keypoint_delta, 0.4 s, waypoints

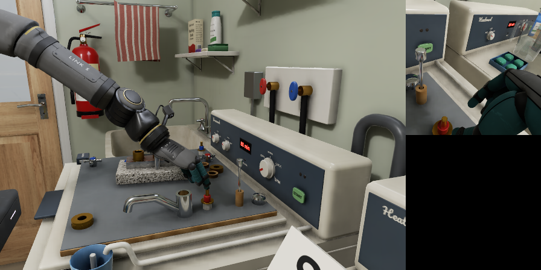R -10 247 558, 37 87 33, 66 1 -76, 19, tips 12 17 105, 13 62 106, 5 36 63. Base. Camera 335, 0 25 97, 100 0 0

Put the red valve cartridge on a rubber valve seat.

R517544519504499496498499502t500500500i500499500m500500500 B500500500
